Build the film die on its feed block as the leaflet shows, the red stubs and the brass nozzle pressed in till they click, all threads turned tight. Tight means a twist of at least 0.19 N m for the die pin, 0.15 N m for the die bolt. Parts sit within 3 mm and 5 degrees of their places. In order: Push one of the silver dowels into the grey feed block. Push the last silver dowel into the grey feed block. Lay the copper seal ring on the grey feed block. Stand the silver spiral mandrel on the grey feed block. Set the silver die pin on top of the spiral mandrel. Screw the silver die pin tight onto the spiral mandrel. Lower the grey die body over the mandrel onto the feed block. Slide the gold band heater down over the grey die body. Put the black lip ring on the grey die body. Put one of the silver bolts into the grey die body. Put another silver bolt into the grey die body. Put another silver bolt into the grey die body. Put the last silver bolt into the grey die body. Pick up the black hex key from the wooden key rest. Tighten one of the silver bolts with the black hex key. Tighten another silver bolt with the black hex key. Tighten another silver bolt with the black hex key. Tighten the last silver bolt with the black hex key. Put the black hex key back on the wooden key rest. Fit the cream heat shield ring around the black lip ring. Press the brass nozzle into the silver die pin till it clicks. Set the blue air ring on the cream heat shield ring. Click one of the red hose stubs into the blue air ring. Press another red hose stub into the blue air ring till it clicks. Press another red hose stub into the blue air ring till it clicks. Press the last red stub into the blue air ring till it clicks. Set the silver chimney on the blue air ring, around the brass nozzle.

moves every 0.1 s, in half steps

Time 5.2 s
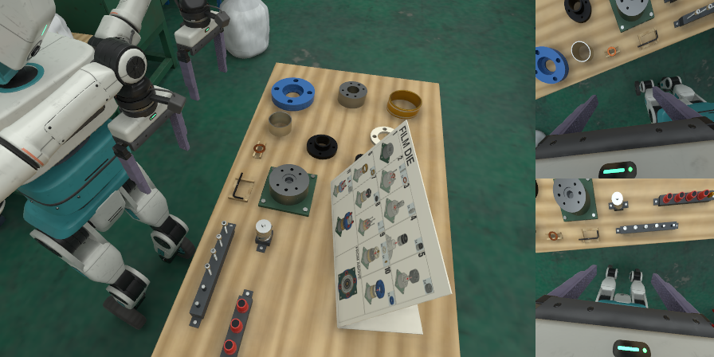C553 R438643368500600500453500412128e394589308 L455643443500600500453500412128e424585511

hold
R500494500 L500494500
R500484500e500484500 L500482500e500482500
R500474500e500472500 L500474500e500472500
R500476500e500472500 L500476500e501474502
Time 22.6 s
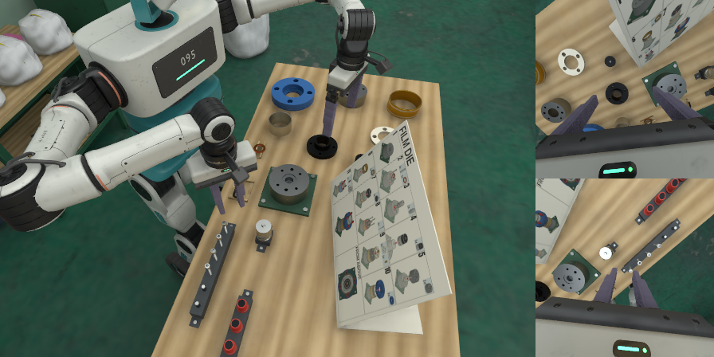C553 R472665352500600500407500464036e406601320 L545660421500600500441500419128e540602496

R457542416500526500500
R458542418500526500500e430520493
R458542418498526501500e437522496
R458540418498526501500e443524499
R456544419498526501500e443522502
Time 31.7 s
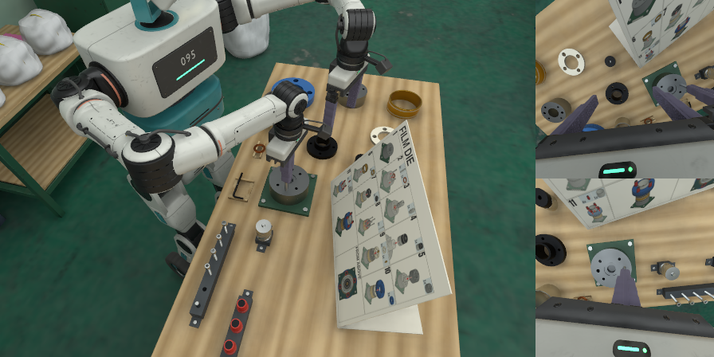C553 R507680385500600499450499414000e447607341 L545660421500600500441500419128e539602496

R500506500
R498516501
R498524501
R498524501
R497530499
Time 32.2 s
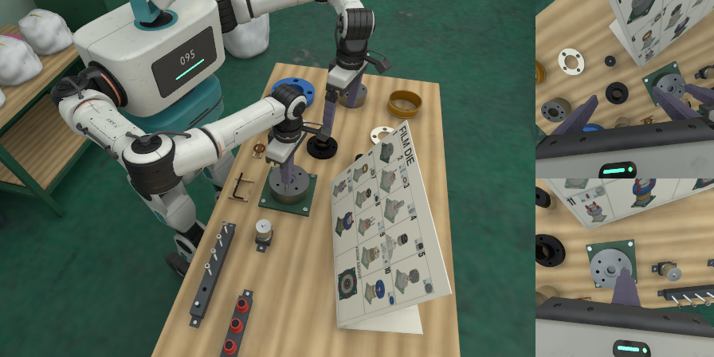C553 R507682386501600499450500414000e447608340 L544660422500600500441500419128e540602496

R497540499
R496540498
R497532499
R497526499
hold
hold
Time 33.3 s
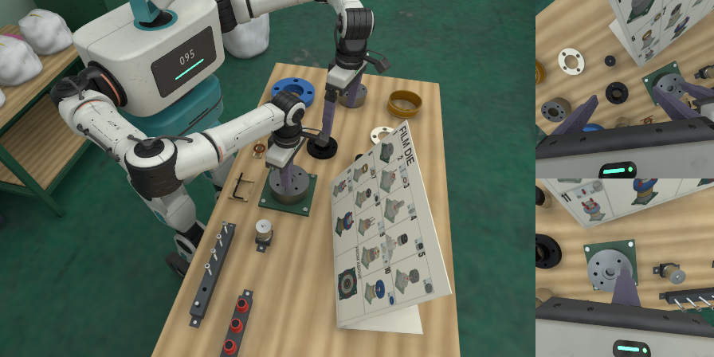C553 R507686386501600499450500414000e448610340 L544660422500600500441500419128e539602496

R497512499 L500506528
R496488498499500503536 L498508559
R492464491498502501500 L495506585
R486448480500506500500 L489504598
R469464456502518499500e456474466 L489506591
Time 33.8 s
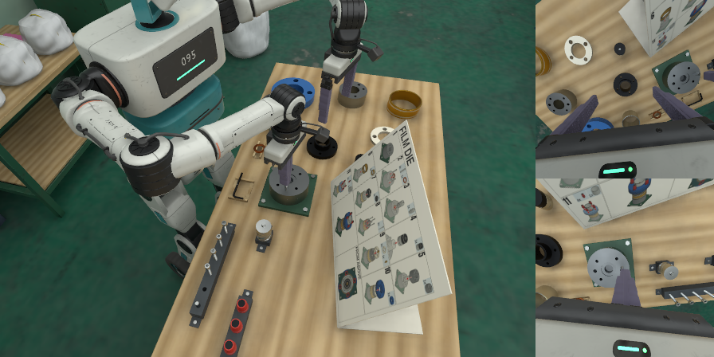C553 R505680383500600499448499415006e446607339 L543661438500600499441500419128e537605513

R452486431502528499500 L492508572
R441500417500534500500 L495504538
R437504414501534502500 L497502511
R438508411501534502500
R438508411501536502500
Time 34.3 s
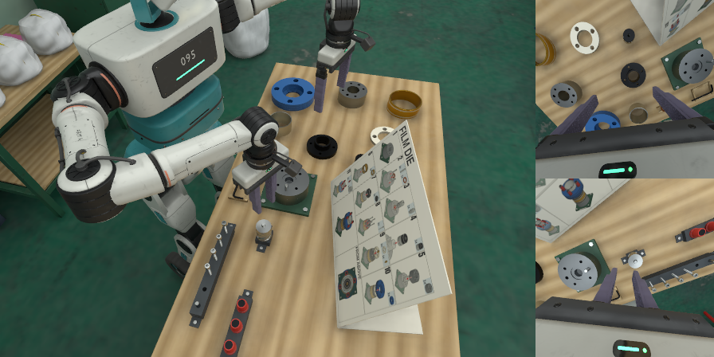C553 R492678364500600500427500431036e424606325 L542662448500600500441500419128e535607522

R436506412498536501500 L500500500
R436506412498534501500e413500475
R439506413501534502500
R439506413501534502500
R438508411498534501500
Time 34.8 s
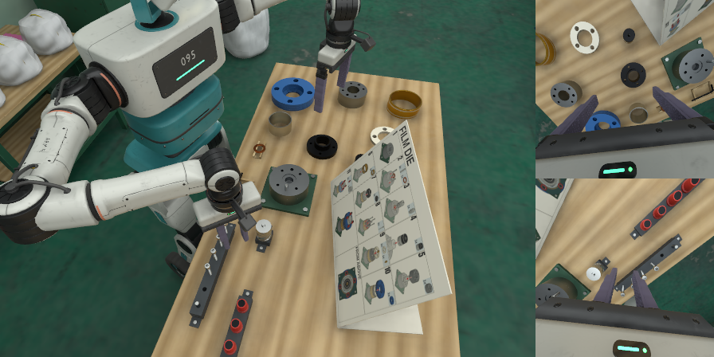C553 R473680338500600501408500462036e400608318 L542662448500600500441500419128e535607522

R436508412498534501500
R436506412500534500500
R439508413500534500500
R444514422498532501500
R453524433498528501500e459508506
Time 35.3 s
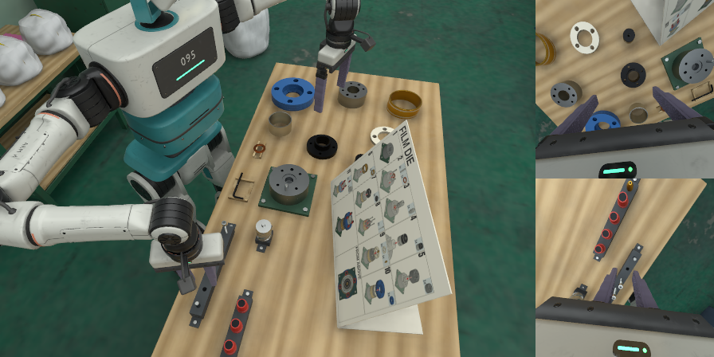C553 R456683315500600500400500493036e381612319 L542662448500600500441500419128e535607522

R471540459498518501500e479506503
R490548483
R498534497500500500500
hold
R501502502
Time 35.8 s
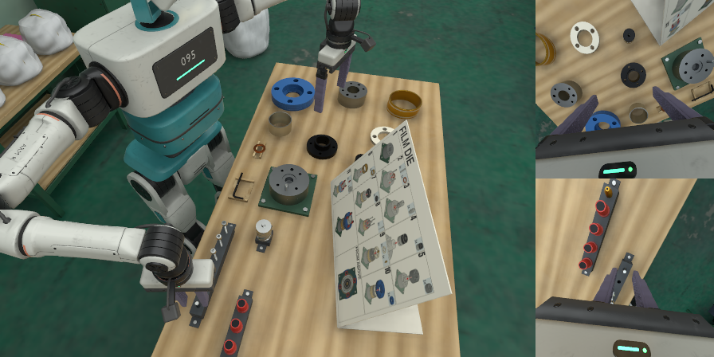C553 R452691309500600500400500501036e378614319 L542662448500600500441500419128e535607522

hold
hold
hold
R500514500
R500530500
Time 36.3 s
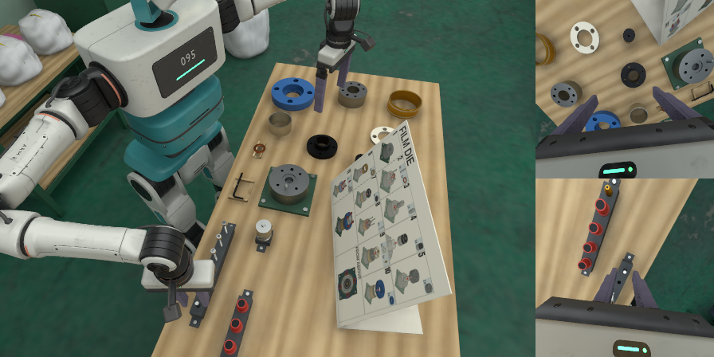C553 R452693309500600500400500501036e378614319 L542662448500600500441500419128e535607522

R500538500
R502534499
R502520499
hold
hold
R500500500500500500464
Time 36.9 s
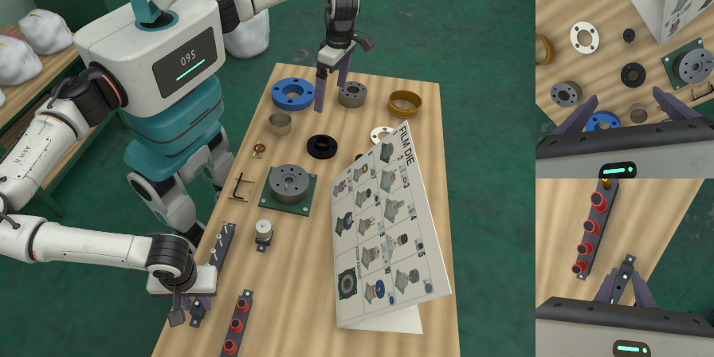C553 R452699309500600500400500501036e379616319 L542662448500600500441500419128e535607522

hold
hold
hold
hold
hold
hold
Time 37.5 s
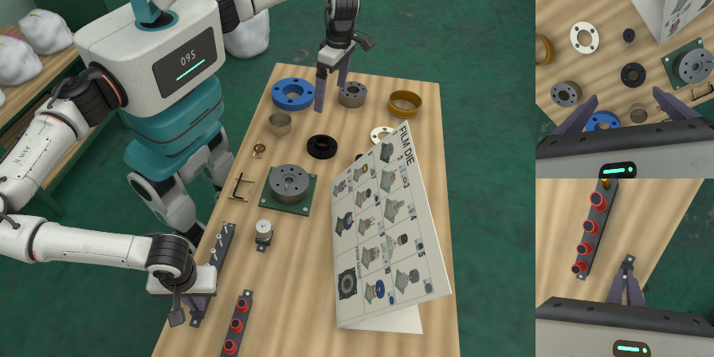C553 R452699309500600500400500501008e379616319 L542662448500600500441500419128e535607522

hold
R500476500
R501452502
R502438503
R507436508500498500500
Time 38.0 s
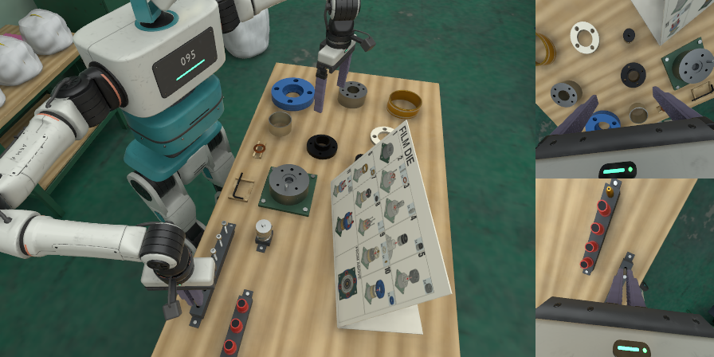C553 R453689310500600500400500500008e378614319 L542662448500600500441500419128e535607522

R515438526500492500500
R528442546500484500500
R542450566500478500500e540472497
R550460580501474502500
R554468587501470502500
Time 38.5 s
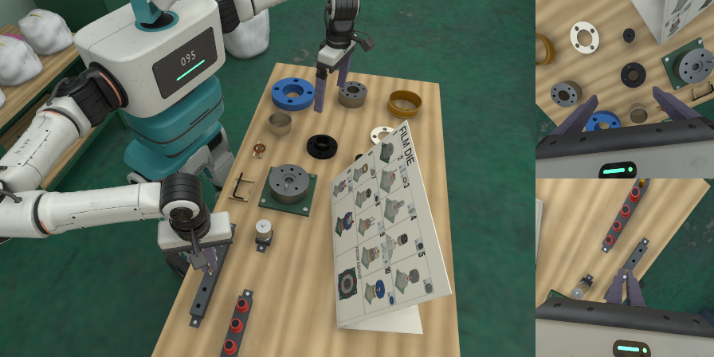C553 R463675326500600500402500482008e386608318 L542662448500600500441500419128e535607522

R556474590500470500500
R559482591502470499500
R559490591502470499500
R557498592502472499500e584482515
R558502593502472499500
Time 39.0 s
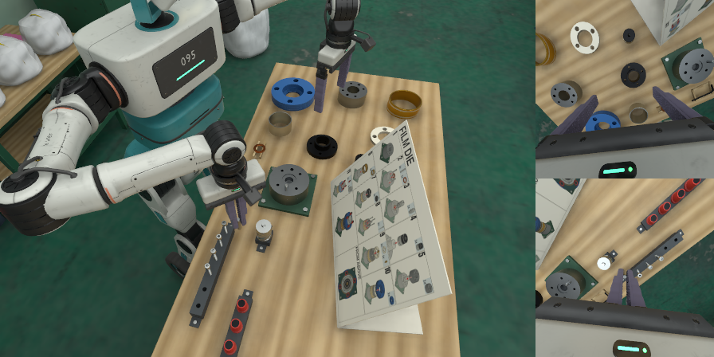C553 R477672348500600500409499458008e407604320 L542662448500600500441500419128e535607522

R559504591502472499500
R559504591502472499500
R559504591500472500500
R558504593500470500500
R558504593502470499500e586496554
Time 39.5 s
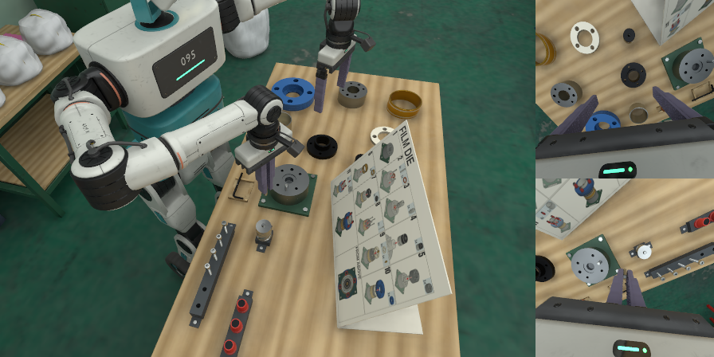C553 R494673376499600500426499433008e432603330 L542662448500600500441500419128e535607522

R559504591501472497500
R558502589501472497500
R556504590502472499500
R556510585500474500500
R550520575499476498500
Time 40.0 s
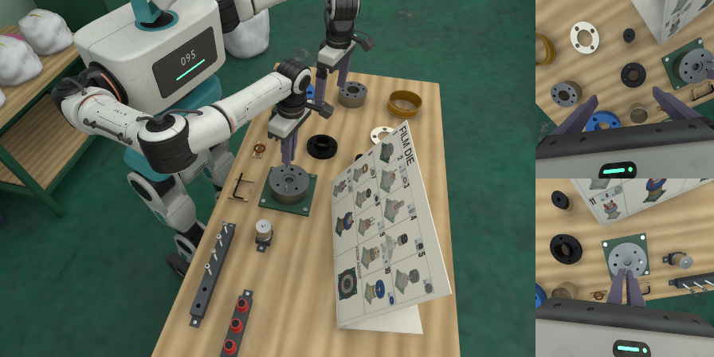C553 R510675400498600500446499416008e453604348 L542662448500600500441500419128e535607522

R529530545501484497500
R509536515
R502530499
R499520498
R500510500
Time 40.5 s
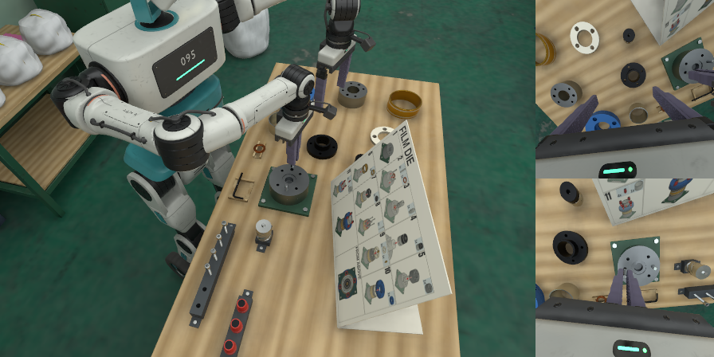C553 R512682404500600500450500413008e457608353 L542662448500600500441500419128e535607522

R500506500
hold
hold
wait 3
R499506498
R497514499
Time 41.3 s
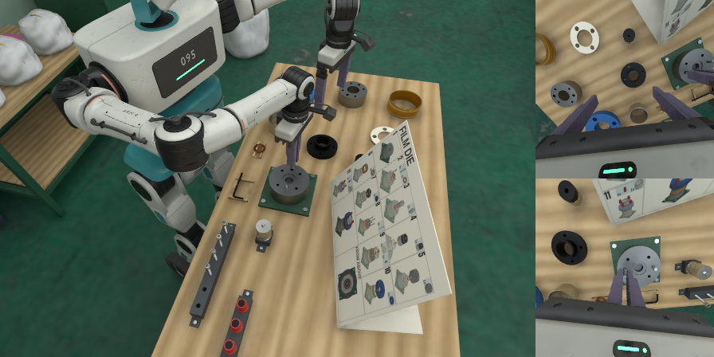C553 R512683404500600500450500414008e458609353 L542662448500600500441500419128e535607522

R497516499
R500516500
R500516500
R499520498
hold
